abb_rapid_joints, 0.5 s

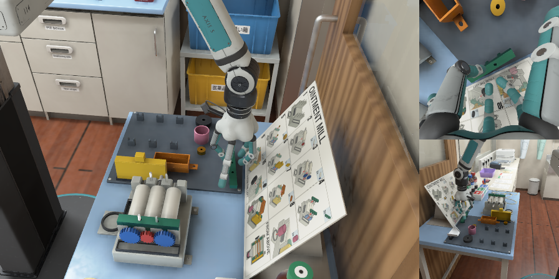R joints 8 71 77 0 31 -13, 647 -87 67, 0 0 -100, 100 9 0, 30, tips 0 -23 146, 113 -36 129, 13 19 147, -14 18 147, -113 -37 129. Torso joints 929. Base. Camera 617 -831 776, -4 75 -66, 100 8 4
MoveAbsJ [8.4,71.4,77.1,-0.1,31.3,-13.4], vmax, fine, tool0;
g_MoveTo 30.2;
Set_thumb [0.0,-23.3,146.2];
Set_index [113.0,-36.4,129.1];
Set_middle [13.5,18.9,146.9];
Set_ring [-13.6,18.2,146.7];
Set_little [-112.6,-36.9,129.3];
Set_torso [929.4];
Set_base [0.0,0.0,0.0];

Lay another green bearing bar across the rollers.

MoveAbsJ [8.3,77.2,72.3,-0.1,30.2,-13.4], vmax, fine, tool0;
g_MoveTo 30.6;
Set_thumb [0.0,-23.4,146.2];
Set_index [113.1,-36.3,129.3];
Set_middle [13.6,19.2,147.0];
Set_ring [-13.7,18.3,146.6];
Set_little [-112.9,-37.0,129.1];
